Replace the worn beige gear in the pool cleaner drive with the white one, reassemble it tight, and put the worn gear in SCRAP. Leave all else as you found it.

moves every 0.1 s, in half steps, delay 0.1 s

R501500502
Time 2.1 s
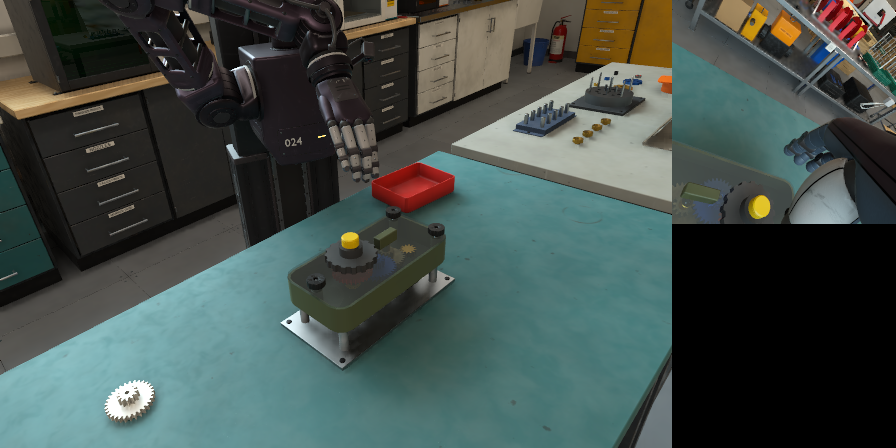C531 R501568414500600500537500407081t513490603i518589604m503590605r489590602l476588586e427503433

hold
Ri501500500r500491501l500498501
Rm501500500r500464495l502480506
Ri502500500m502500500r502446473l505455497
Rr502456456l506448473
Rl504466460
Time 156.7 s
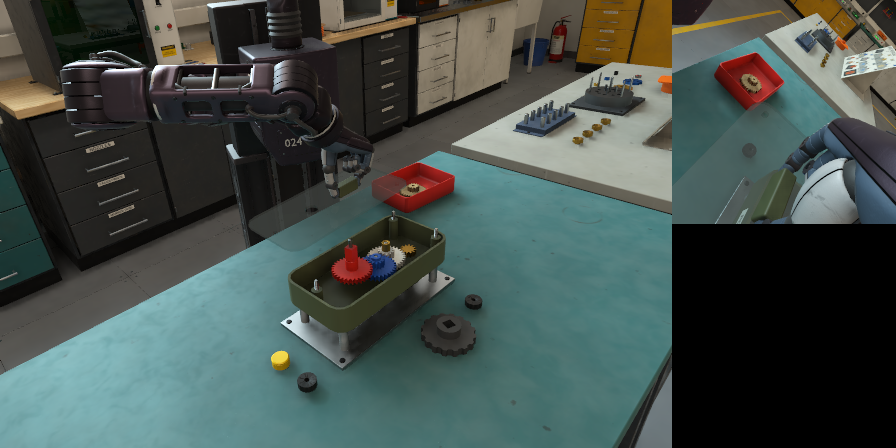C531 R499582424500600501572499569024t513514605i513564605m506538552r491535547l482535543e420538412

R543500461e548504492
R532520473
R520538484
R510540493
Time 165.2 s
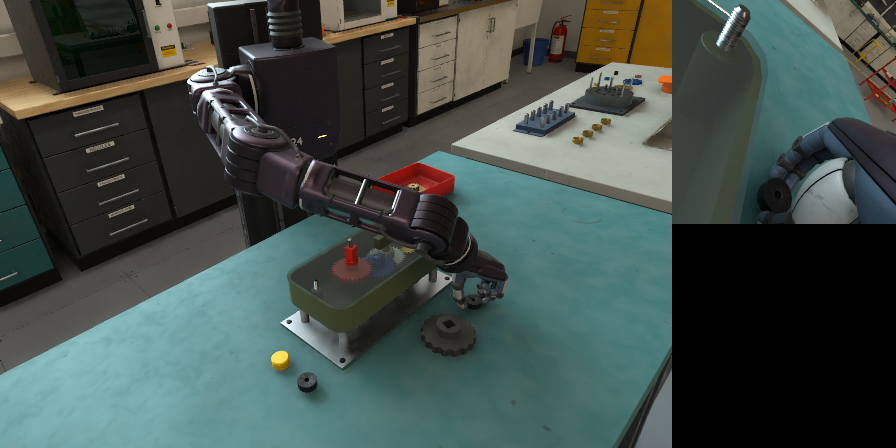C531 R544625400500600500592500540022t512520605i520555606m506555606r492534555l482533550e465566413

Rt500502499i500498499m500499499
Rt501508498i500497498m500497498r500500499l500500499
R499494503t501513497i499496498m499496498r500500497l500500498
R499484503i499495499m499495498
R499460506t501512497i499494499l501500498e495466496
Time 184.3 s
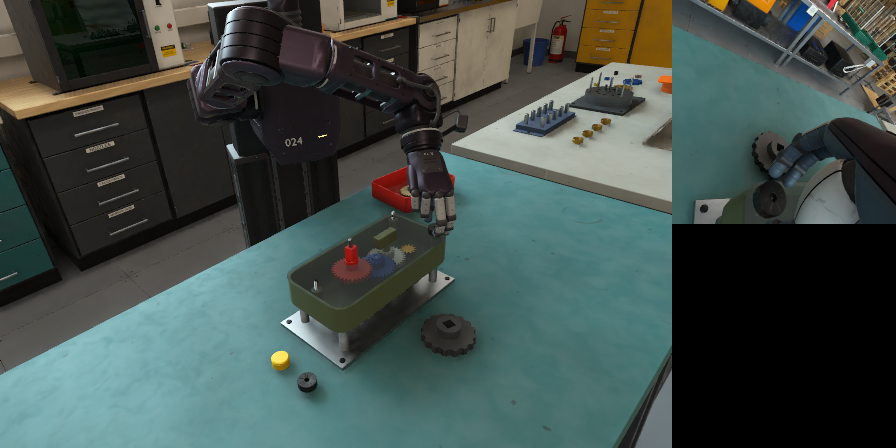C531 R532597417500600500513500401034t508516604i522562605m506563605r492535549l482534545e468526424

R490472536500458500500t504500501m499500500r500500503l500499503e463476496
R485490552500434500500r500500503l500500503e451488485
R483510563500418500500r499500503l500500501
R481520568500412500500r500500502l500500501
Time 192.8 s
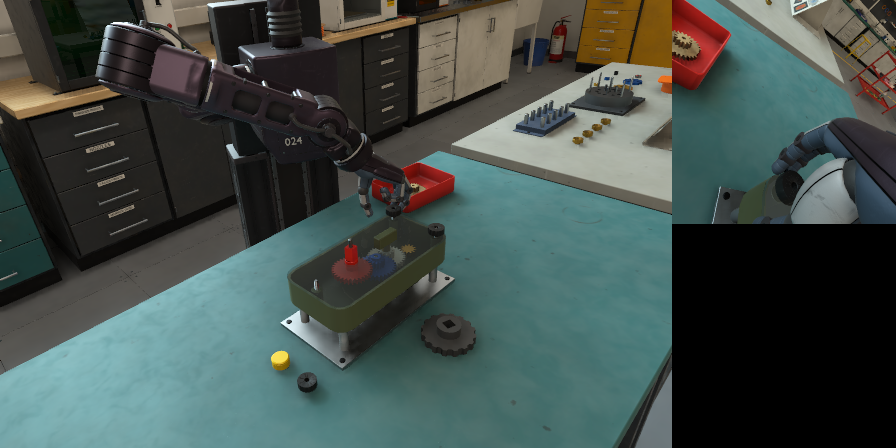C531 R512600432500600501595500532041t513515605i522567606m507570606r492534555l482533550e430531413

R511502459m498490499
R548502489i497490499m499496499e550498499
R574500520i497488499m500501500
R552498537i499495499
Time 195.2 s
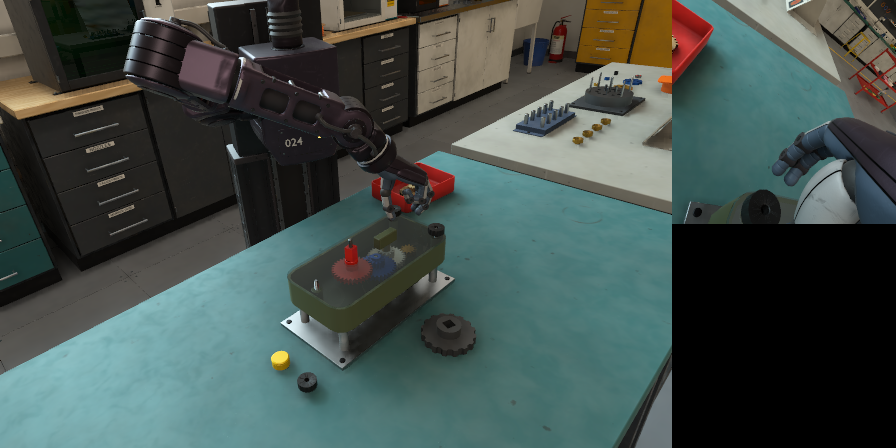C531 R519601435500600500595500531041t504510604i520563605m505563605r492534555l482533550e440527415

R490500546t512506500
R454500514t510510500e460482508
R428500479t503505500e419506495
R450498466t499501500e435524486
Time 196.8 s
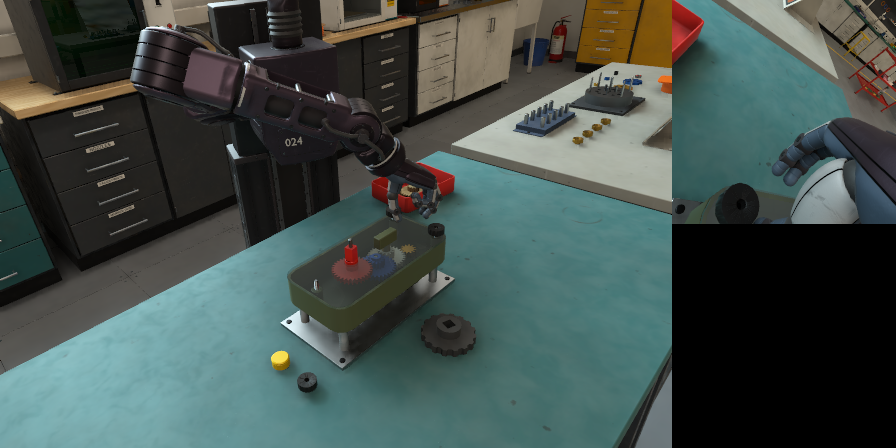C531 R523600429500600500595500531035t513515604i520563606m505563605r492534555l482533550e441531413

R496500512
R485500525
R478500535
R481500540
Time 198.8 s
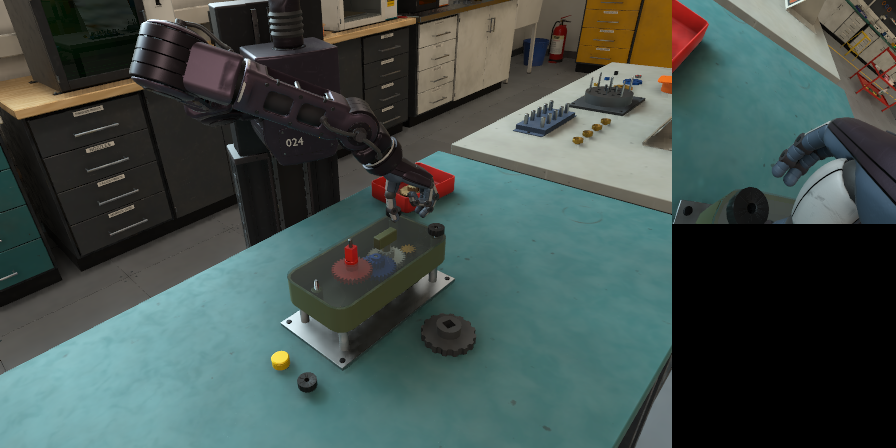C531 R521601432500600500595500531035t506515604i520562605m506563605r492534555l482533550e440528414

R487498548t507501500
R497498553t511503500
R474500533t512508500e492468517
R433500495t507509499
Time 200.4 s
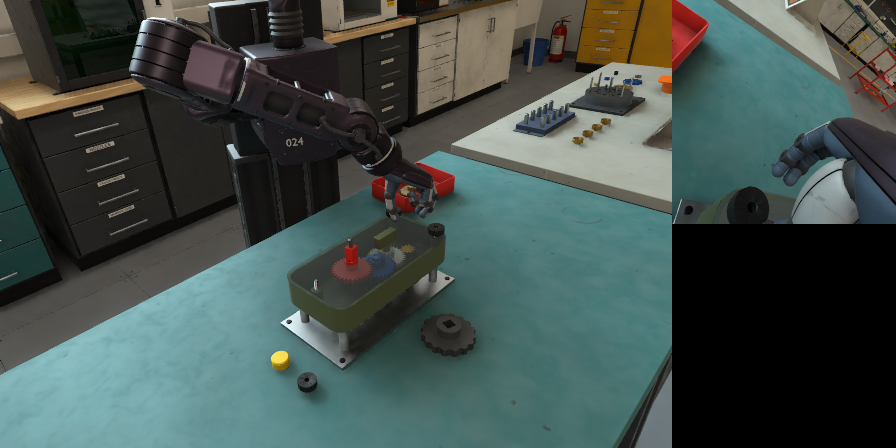C531 R521601432500600500595500531035t506515604i520562605m505563605r492534555l482533550e441528415

R488498547t507500501
R496498551t511504501
R474500530t511508501
R434500496t507509500e432492500
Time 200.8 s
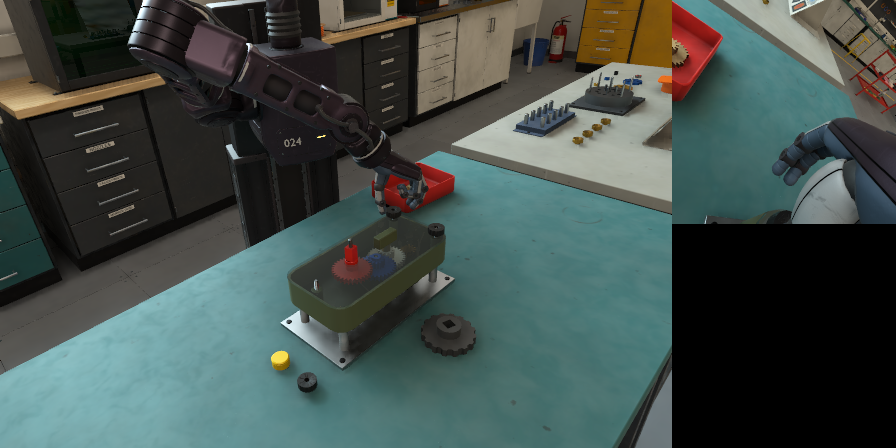C531 R516601440500600500595500531036t515514605i520563605m505563605r492534555l482533550e442521418

R434500470t500502500
R473500465t497500500
R513502467
R523502460m498495499
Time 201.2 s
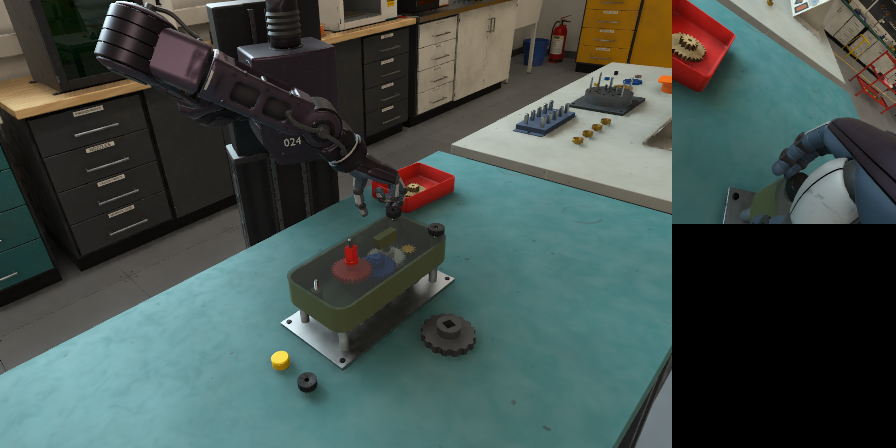C531 R511601434500600500595500532039t513516605i520563605m508571606r492534555l482533550e432526415

R515502451m497492499
R502502450m497490499
R527502472m498492499
R568502504i498488500m500499500e574494502
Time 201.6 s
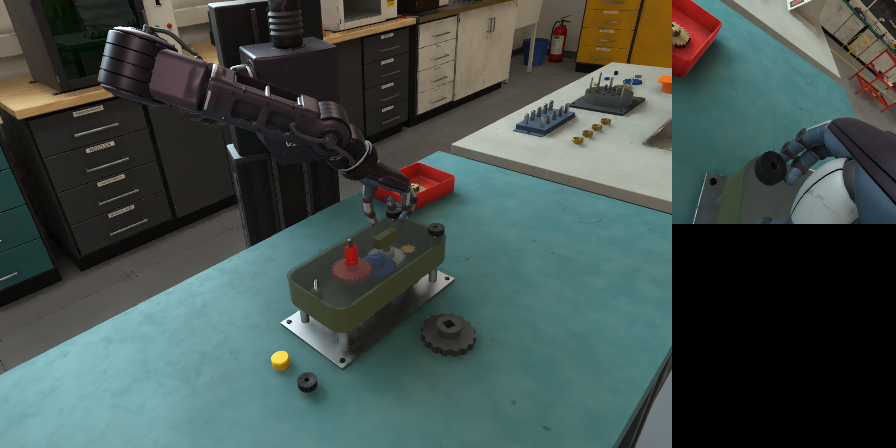C531 R514601427500600501595500531037t513515605i520568606m505561605r492534555l482533550e432532413

R568500531i499492499m501502500e577478510
R529498538i500499500e536472514
R490498538
R478498539
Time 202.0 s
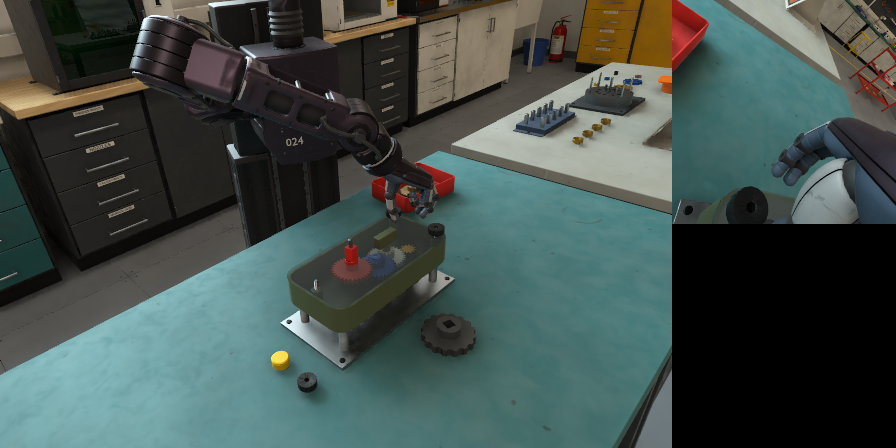C531 R521601432500600500595500531035t506515604i520562605m505563605r492534555l482533550e441527415

R476500526t507500500i500501500
R473500504t512502500i500501500
R479498490t511505500
Rt505505500i500498500m500498500
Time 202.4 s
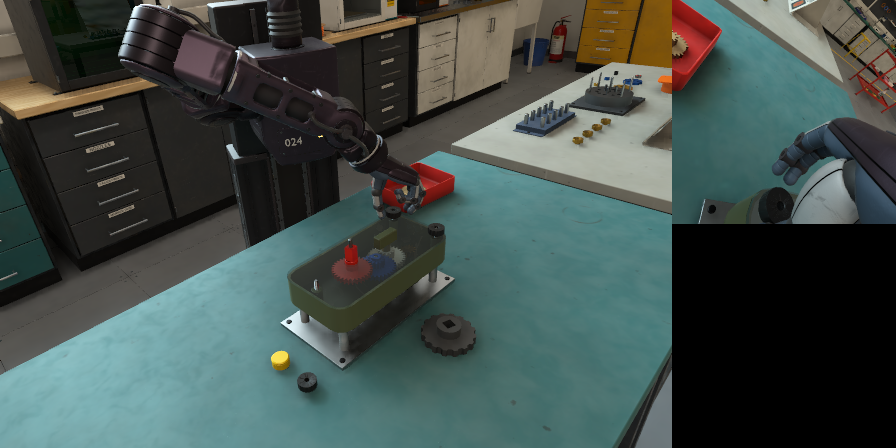C531 R516601434500600500595500531036t515515604i520563605m506563605r492534555l482533550e437526415

R499498498t499505500i500495500m500495500
Rt497504500
R501496502t497504500i500495500m500495500
Rt499503500i500495500m500495500
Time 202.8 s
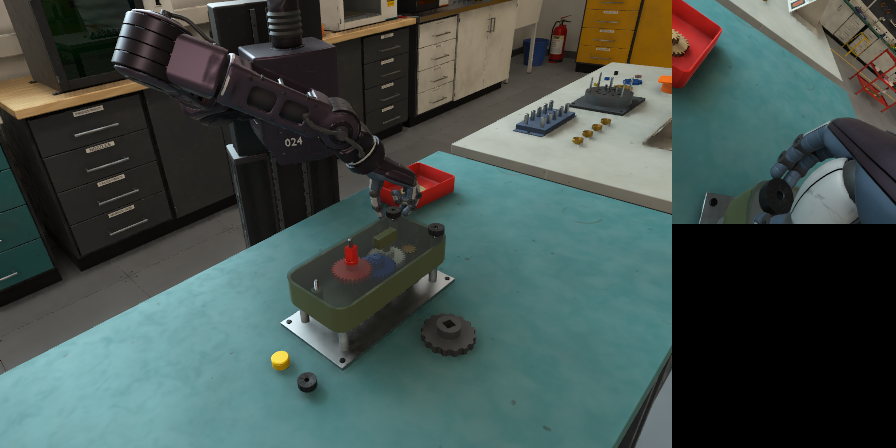C531 R516601433500600500595500531027t513519604i520558605m505558605r492534555l482533550e436526415

R501498502t499503500i500495500m500495500
Rt500504500i500495500m500495500
Rt500501500i500500499m500501500
Rt501506499i499497499m500497499l500500499
Rt501514496i499493498m499493497r500500498l500500498
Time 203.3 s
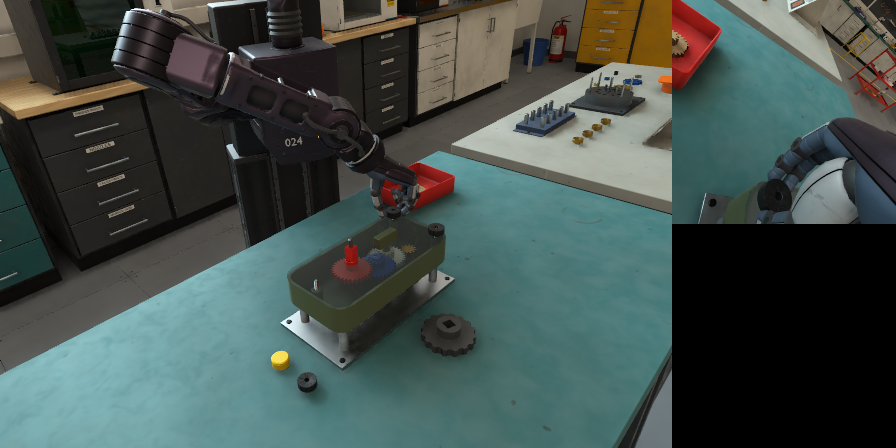C531 R516600433500600500595500531021t513521604i520555605m506556606r492534555l482533550e436526415

Rt502521493i499489497m499489495l501500498e494512495
Rr500500497l501500498e488530486
Ri498489497m500489496l501500498e484548480
R501500502500508500500r500500498e484538484
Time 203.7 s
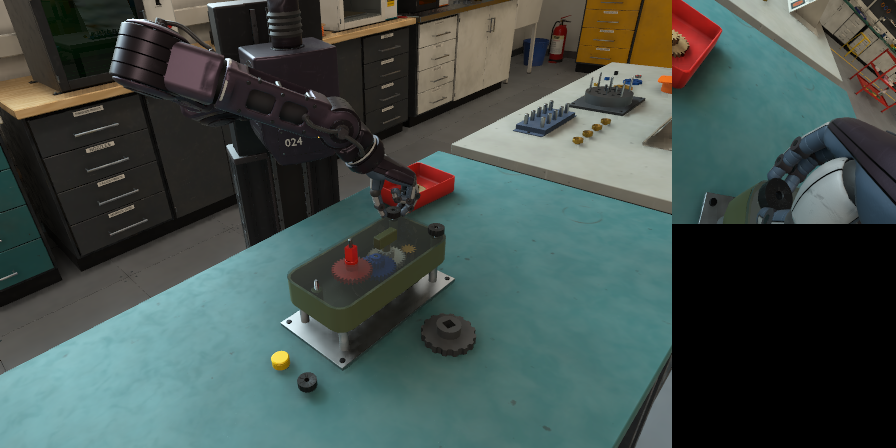C531 R516601433500600500595500531019t513523604i520554605m505554605r492534552l483533547e434531413

R501500502498532501500r500500498l500500498e503480508
R499500503498554501500r500500498l500500498e511456519
R501500504498564501500e506486505
R499502503501580502500r499500498l500501498e505530487
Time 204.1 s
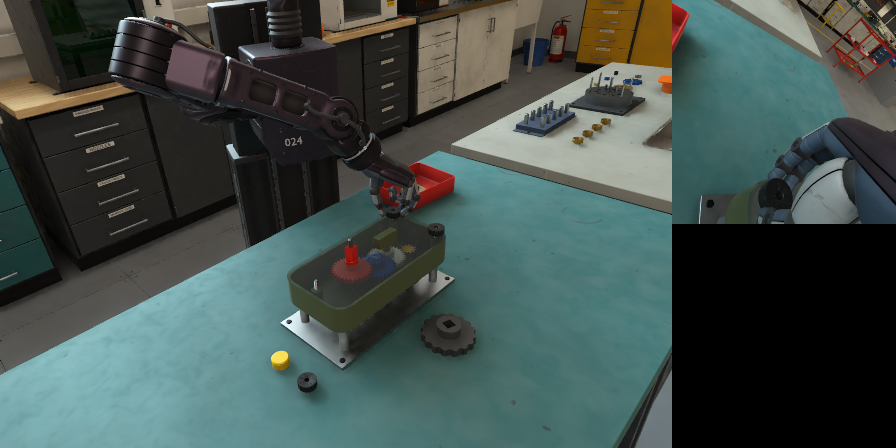C531 R516601434499600500600501496018t512523604i520554605m505555605r492534550l483533545e435529414

R500500500500602500500
R500500500499618498500
R501500502499622498500r500501498l500501499e593468523
R501500502500622500500e620422561
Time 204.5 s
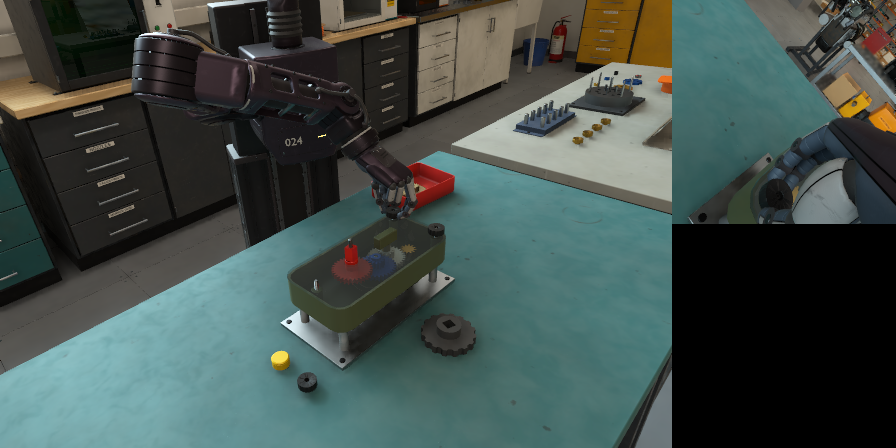C531 R516601434500600501575500434018t511523604i520554605m506555606r491534549l482534544e446531414

R500500500498622501500t503513497i499493498m499491497e630398595
R497500499498624501500t505514496m499490496r500501499l500501499
R497500499498624501500t508516495i499493497m499489495e595480561
R496500501500594500500t509519494m499487494r500501499e564494541
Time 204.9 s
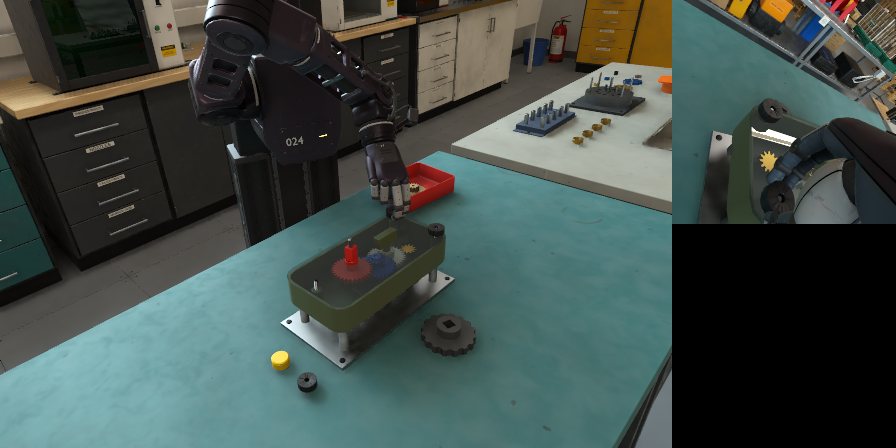C531 R517601433500600500502500400017t508524604i520551605m506556606r492535547l482535543e468518429

R494500502500550500500t510519494i498493498m498486494r500501500
Rt512520494i498495498
Rt514520494m498485494
hold
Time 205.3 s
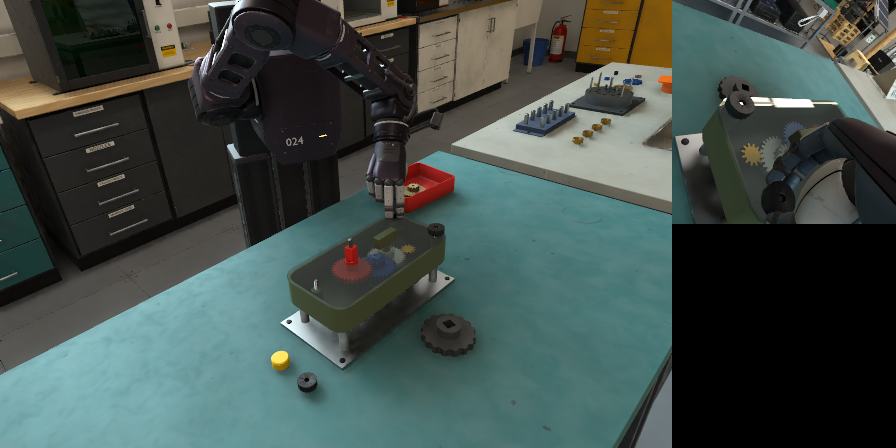C531 R517601433500600499481499402017t507524604i521551604m505556606r492536547l482535542e472518432

Rt510514496i498495498m500490496
R494498502t502504499i499498500m500497499
R494496502t499498500i500501500m500501500
R494494502t500497500i500503500m499503500
R495490503t501495500i500507500m499505500
R498482504t504493501i500510500m500506500r500499504l500499501e492486506
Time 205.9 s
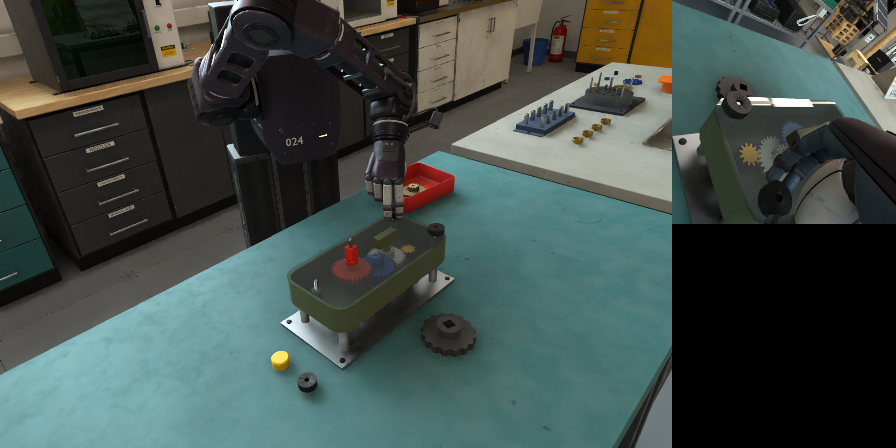C531 R516600433500600499480499402024t507520604i522555605m504559606r492536547l482535542e472517432

R498470501t504495501i499510500m501504500r500499503l500498504e485478510
R497446492500492500500t504497500i498505500r500498506l501497504e464464510
R490428478500482500500t503500500r500499504l501499505e443448515
R477436455500462500500i499499500r500499504e417444510
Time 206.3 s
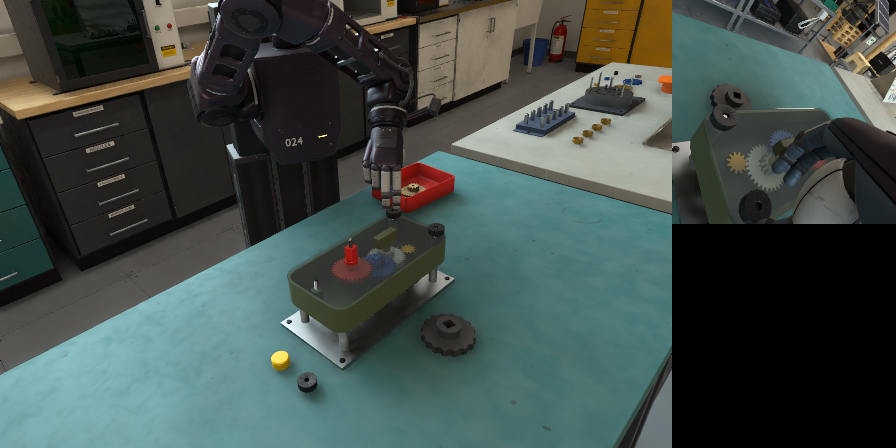C531 R515588430500600499488499401035t512516604i520563605m505563606r492534553l482533547e465510434

R464462433501444502500e392466484
R452492412501426502500r500500502l500500502e367508451
R446510396500414500500e347540433
R444520393500410500500
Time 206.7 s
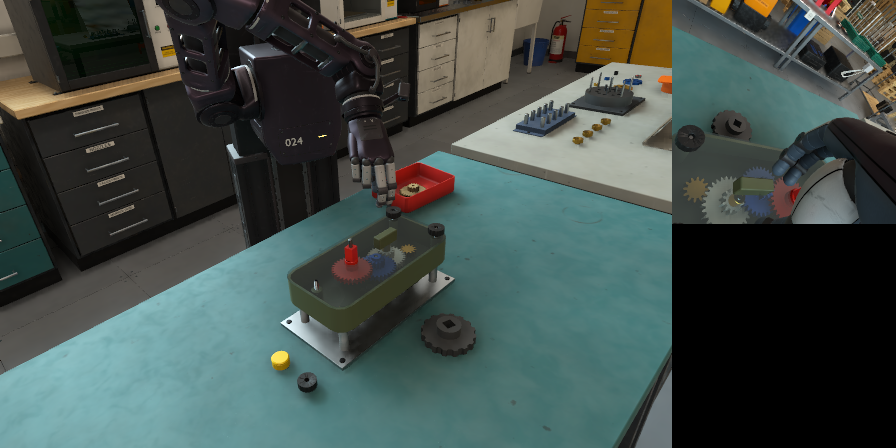C531 R507586415500600500532500405034t512516604i520563605m505563606r492534555l482533550e440509427

R446522396500412500500e349584446
R450520406500420500500e373586463
R456518414500430500500
R460516421499434498500e430576483
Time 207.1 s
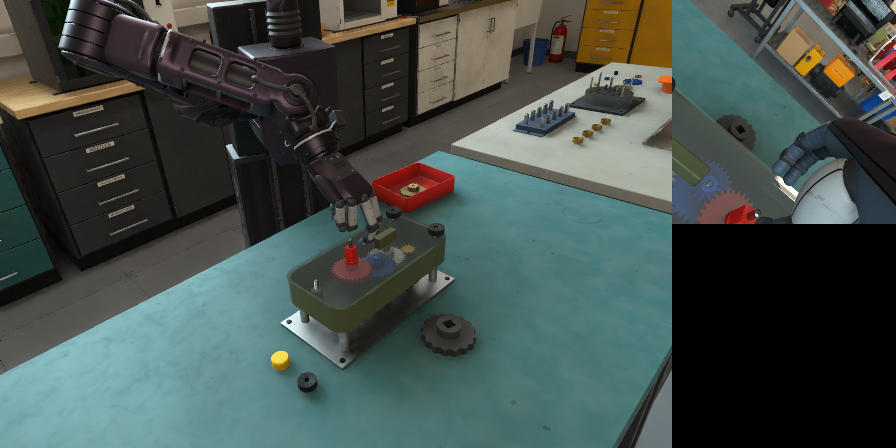C531 R495591393499600501581501441034t512516604i520563605m505563606r492534556l482533550e415524419

R463514421497434499500e443596476
R460514421497432499500e460608474
R456520418498430501500e486608473
R454530412500426500500e518592473
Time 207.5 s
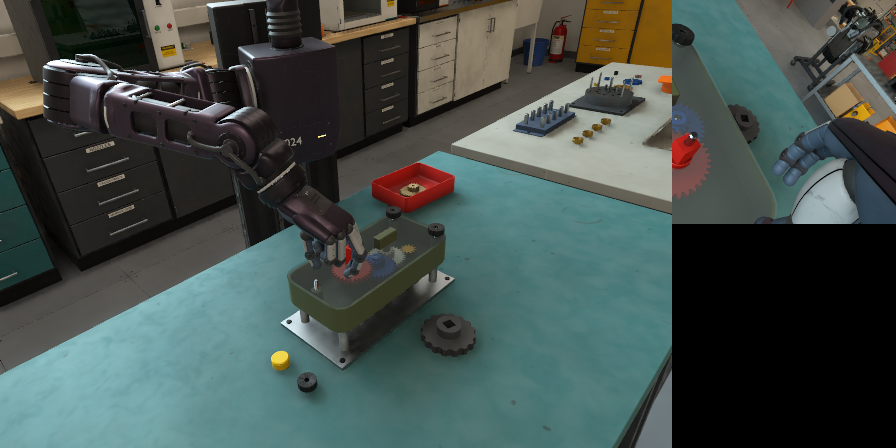C531 R488593379499600500597501477034t512516604i520563605m505563606r492534556l482533550e408544414

R458546417499428498500e544576472
R468564435499440498500e555562477
R477580455497458499500e551556482
R487582475497476499500
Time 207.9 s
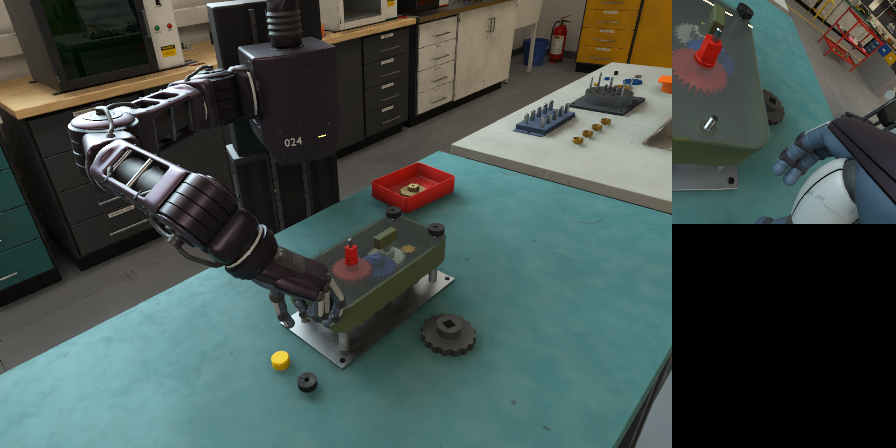C531 R481606365500600501598499518034t512516604i520563605m505563606r492534556l482533550e417558409

R493568490
R498536497498496501500
hold
R502498503498500501500
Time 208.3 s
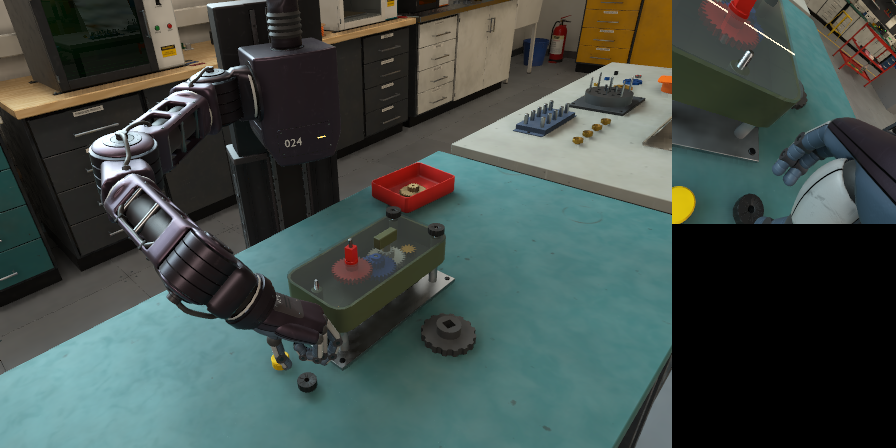C531 R480615363501600501597499523034t512516604i520563605m505563606r492534556l482533550e420563408

hold
hold
R498522501
R498546501
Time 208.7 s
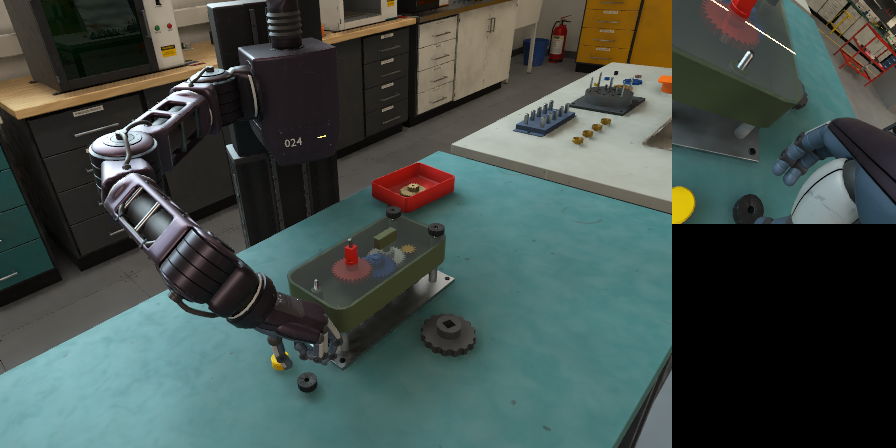C531 R480618363500600500597500523034t512516604i520563605m505563606r492534556l482533550e420564408

R499550503
R501536502t500505500i500496500m500494499
R499520503
R499512503i500496500
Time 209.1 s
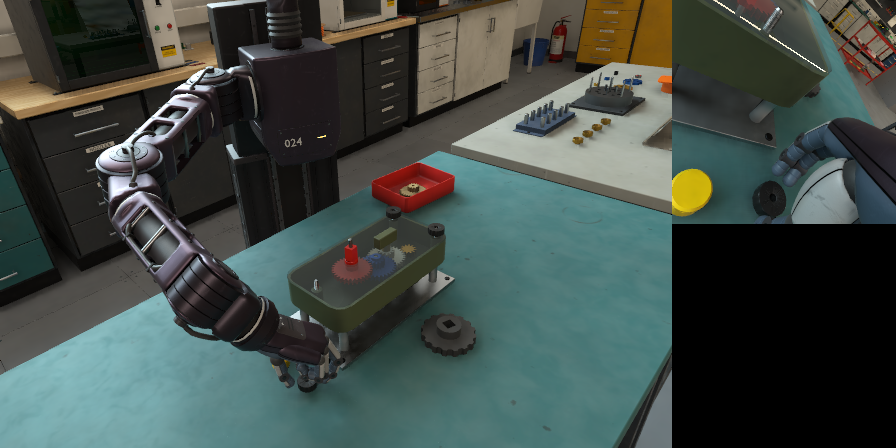C531 R480624363500600500597500523027t512519604i520560605m505559605r492534556l482533550e421568409

Rt500504500i500496500m500495500
R501502502t500504500i500496500
Ri500496500m500501500
Rt500499500i500496500m500501500
Rt500503499i500499500m500498499
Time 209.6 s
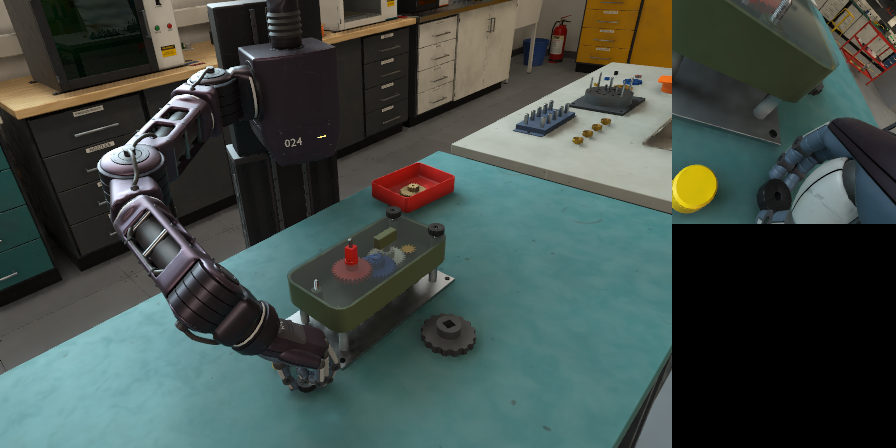C531 R480625363500600500597500523023t512521605i520556605m505557605r492534556l482533550e421569409

R501494502t501508498i500498499m500495499r500500498l500500499
R501484502l500500498
R501458504t501506499r500500497
R503422508t501507499l501500498e487454499
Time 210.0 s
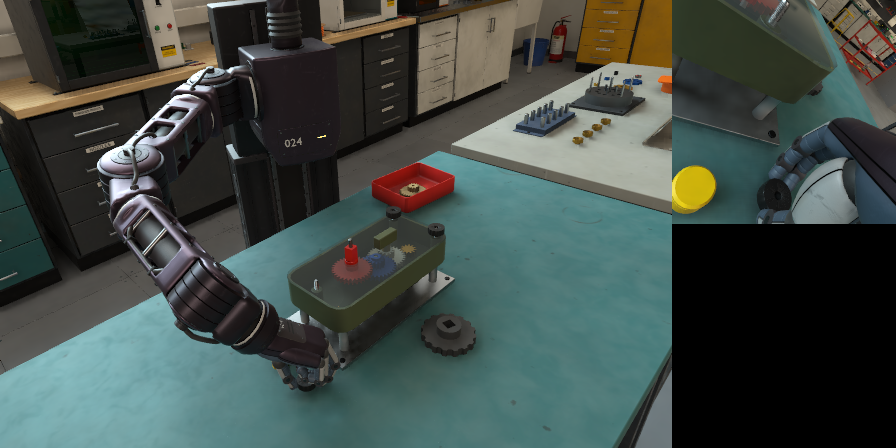C531 R480622363500600500597500523021t513522604i520556605m506556605r492534554l482533548e420567409

R506396523500496500500t501508498i499497499r500500498l501500498e479442502
R509390545500492500500t500508498r500500498e472438505
R514398573500486500500t500509497i499496499m499495498r500500498l500500498
R518410597500482500500t500510497i499495499m499494498r500500498l500500498
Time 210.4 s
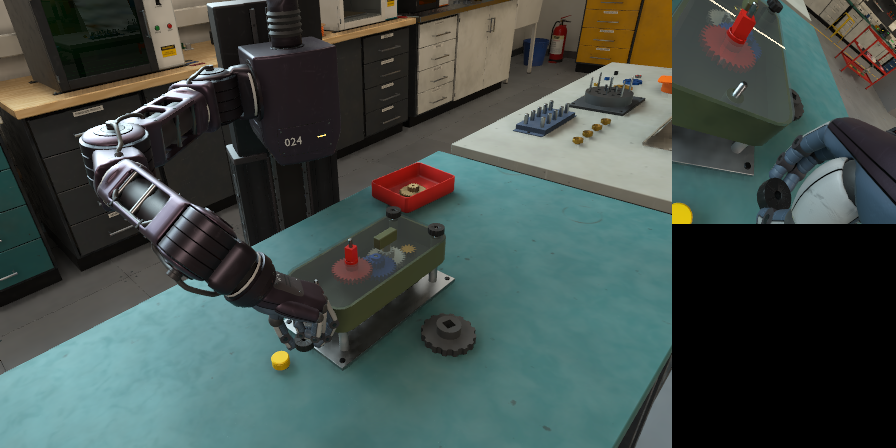C531 R481604369500600500597500526021t513523604i520556605m506556605r492534552l483533547e414555410

R519438598500482500500t501511497i499494499m500493498r500500498
R515482575501486502500r500500498l500501498
R511508544503492501500r500501498
R505512518
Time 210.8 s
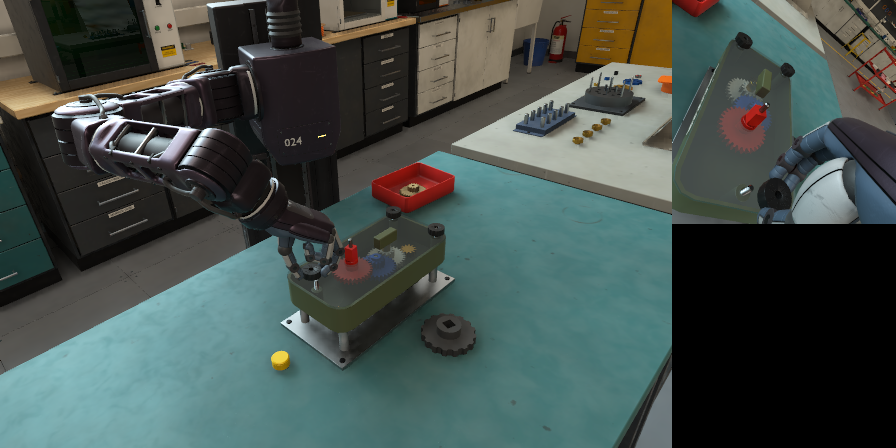C531 R484594385500600499593501536020t513523604i520556605m505555605r492534549l482533544e409552412

R502504506502498499500
hold
R502498503r499501499l500501499
hold
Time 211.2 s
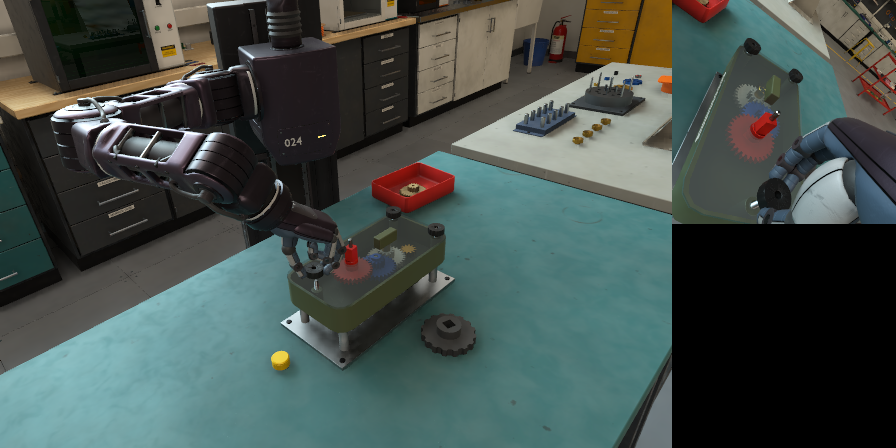C531 R484596386500600500593500537020t513523604i520556605m506555605r492535548l482534543e409553412

hold
R502504503
R502508503
R502510503
R501508502
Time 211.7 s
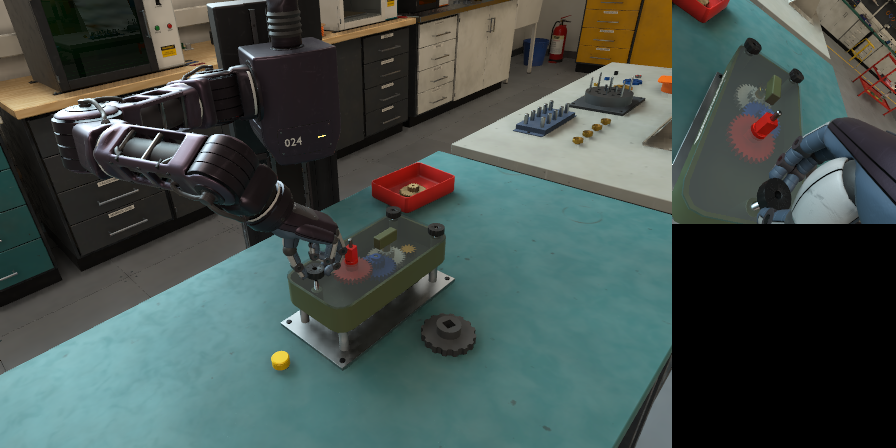C531 R484597387500600500593500537020t513523604i520556605m506555605r491535547l482535543e409553412

R501510502
R501510502
hold
hold
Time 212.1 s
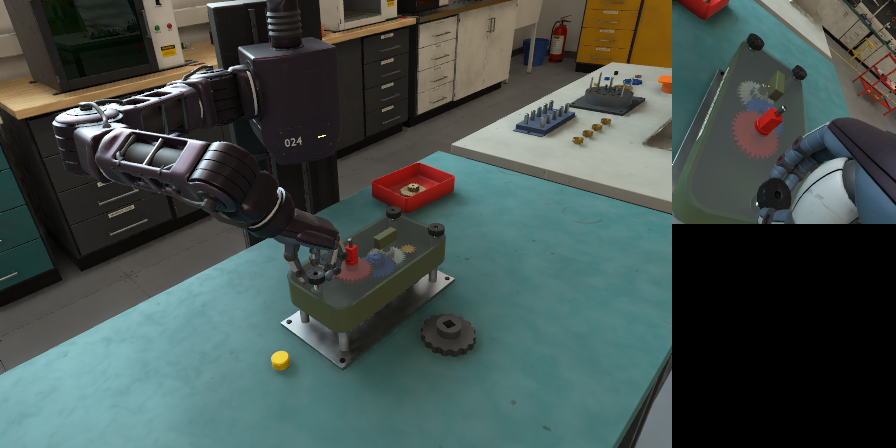C531 R484599386500600500593500537020t513523604i520556605m506555605r491535547l482535543e409554412

hold
R501502504t500511498r500501499
R501504502500508500500e495492503
R501504502498544501500
R501500502498580501500t500509498i500496499m500495498
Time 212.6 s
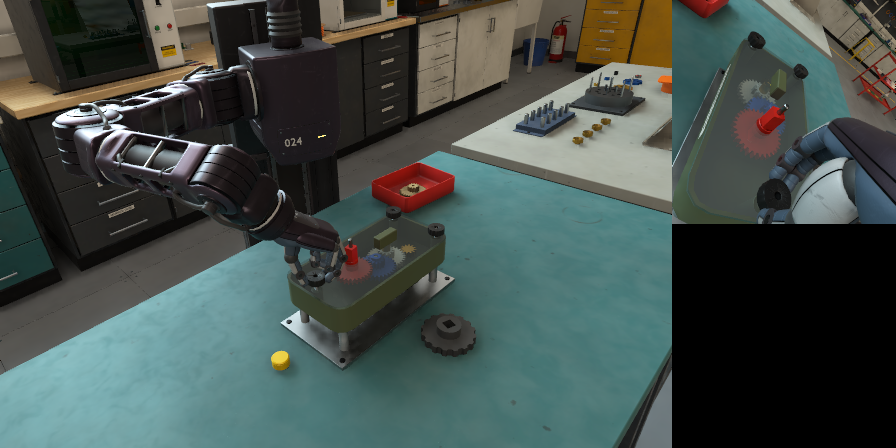C531 R484600386500600500594500533020t512523605i519555605m506555605r491536547l482535543e407553413

R499500503499570498500t500503499i500499499m500499499
R499500503501528497500t501499500i500501500m500501500
R501502502500468500500t502496500i500503500m500503500
R503502501501422502500t502495500i499505500m500505500
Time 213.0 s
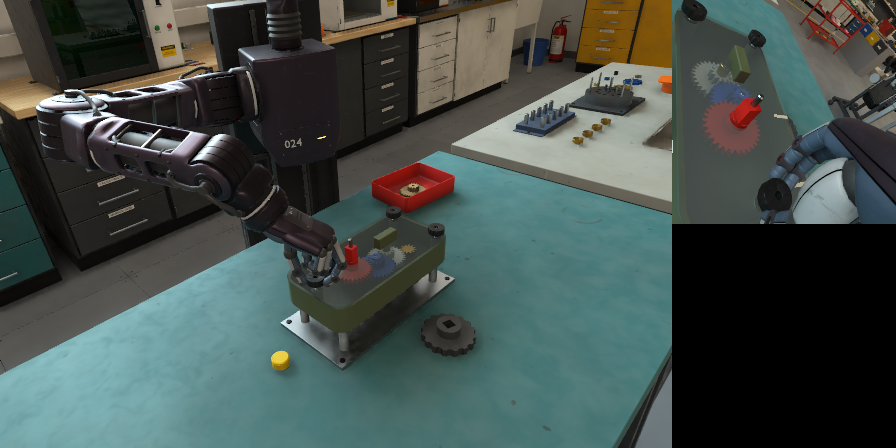C531 R484600387500600500600500499022t511522604i520556605m506556605r491536547l482535543e403551414

R526502492500426500500t501493500i500508500m500508500r500500501l500499501e567518471
R552500481500462500500i500506500r500498505l500498504
R543498492t500497500i500503500m500503500r500499504
R507500514500500500500r500499506l501498504
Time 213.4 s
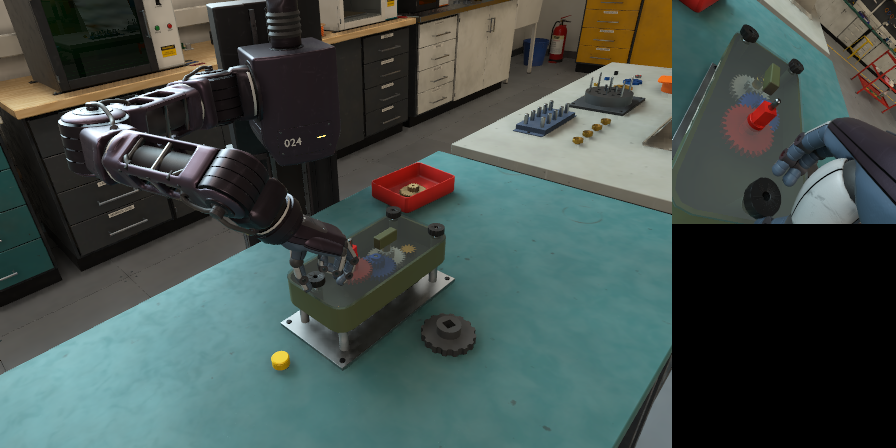C531 R490600384500600500593500538037t512515604i520564605m506564605r492535549l482533545e416554410

R481498532l501500504
R478498539r500499504
R488498547t507500501r500500502
R495498549t511505501l500500501
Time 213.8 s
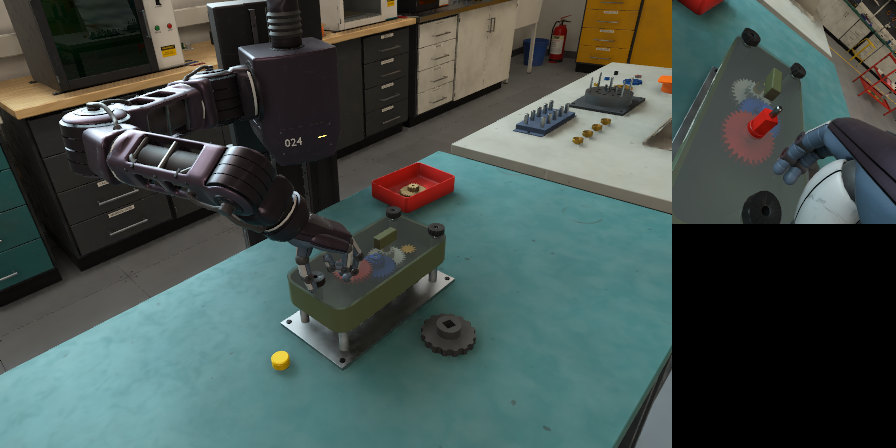C531 R487600389500600500593500538044t505507604i519564605m506564605r492534555l482533549e409554411

R469498526t512509500
R430500487t506509500e447504522
R437500465t500502500e470500513
R481500465t497500500
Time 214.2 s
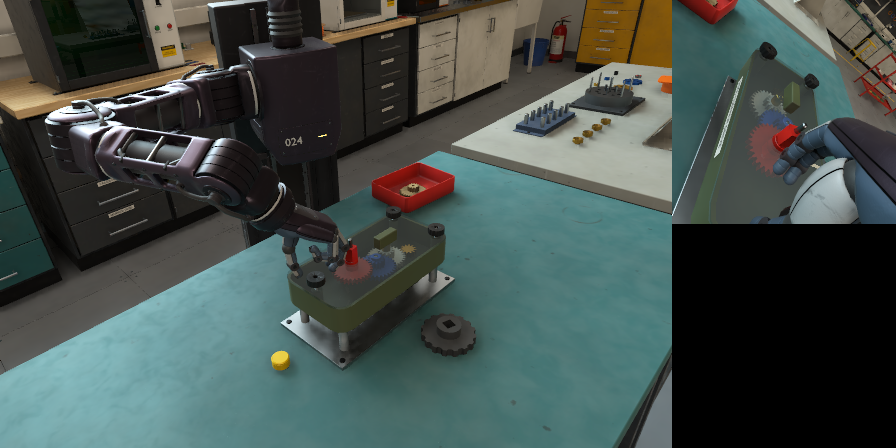C531 R479600391500600500593500537035t516516605i519564605m506564605r492534555l482533550e402554415

R519500468t497499500m499498500
R525498459t498499500
R516502453m496491499
R506502452m497489498
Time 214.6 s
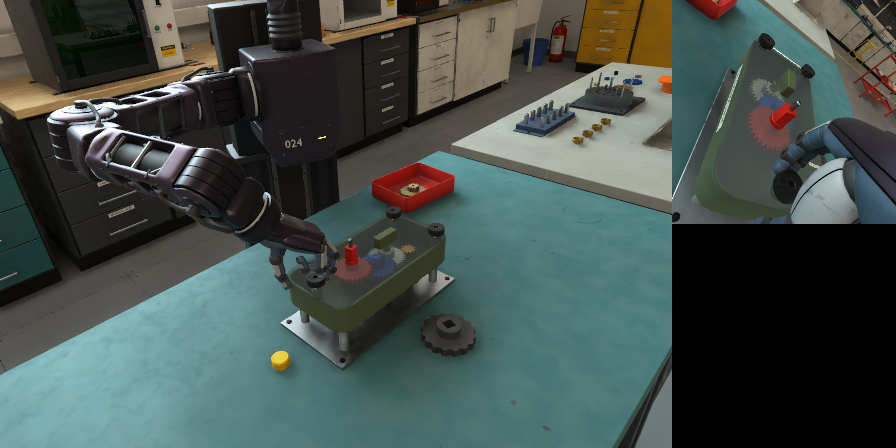C531 R481600385500600500592500538041t513516605i521569605m506569606r492534555l482533550e408554412

R532502480i498491500
R571500515i499488500m500500499
R565498538m501503500
R521498541i500499500e494488502
